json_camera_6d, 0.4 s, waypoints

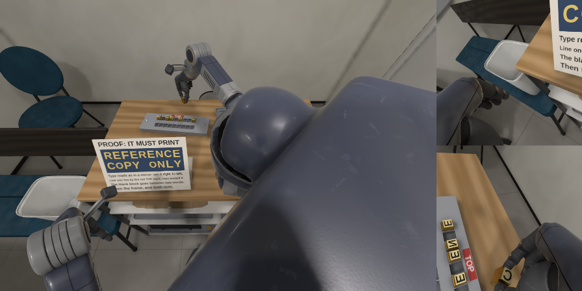R -153 -214 793, -2 72 69, -62 -55 56, 8, tips 15 30 124, 16 63 126, 7 44 68, -10 41 61, -22 40 55. L -353 230 501, 0 59 81, 88 38 -28, 96, tips 15 12 123, 21 -106 124, 4 -106 125, -13 -107 122, -28 -104 102. Base. Head -62 54. Camera 638, 0 -59 -81
{"right": {"position": [-0.153, -0.214, 0.793], "rotation": [-0.783, 0.418, -0.461, -0.621, -0.552, 0.556], "gripper": 0.008, "thumb": [0.015, 0.030, 0.124], "index": [0.016, 0.063, 0.126], "middle": [0.007, 0.044, 0.068], "ring": [-0.010, 0.041, 0.061], "little": [-0.022, 0.040, 0.055]}, "left": {"position": [-0.353, 0.230, 0.501], "rotation": [0.468, -0.715, 0.519, 0.884, 0.379, -0.275], "gripper": 0.096, "thumb": [0.015, 0.012, 0.123], "index": [0.021, -0.106, 0.124], "middle": [0.004, -0.106, 0.125], "ring": [-0.013, -0.107, 0.122], "little": [-0.028, -0.104, 0.102]}, "base": [0.000, 0.000, 0.000], "head": [-1.083, 0.943]}

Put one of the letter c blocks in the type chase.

{"right": {"position": [-0.231, -0.185, 0.797], "rotation": [-0.967, 0.029, -0.252, -0.204, -0.679, 0.705], "gripper": 0.000, "thumb": [0.016, 0.036, 0.123], "index": [0.016, 0.058, 0.124], "middle": [0.007, 0.044, 0.069], "ring": [-0.010, 0.041, 0.061], "little": [-0.021, 0.040, 0.055]}, "left": {"position": [-0.353, 0.230, 0.501], "rotation": [0.468, -0.716, 0.518, 0.884, 0.380, -0.274], "gripper": 0.096, "thumb": [0.015, 0.012, 0.123], "index": [0.021, -0.106, 0.124], "middle": [0.004, -0.106, 0.125], "ring": [-0.013, -0.107, 0.122], "little": [-0.028, -0.104, 0.102]}, "base": [0.000, 0.000, 0.000], "head": [-1.081, 0.942]}
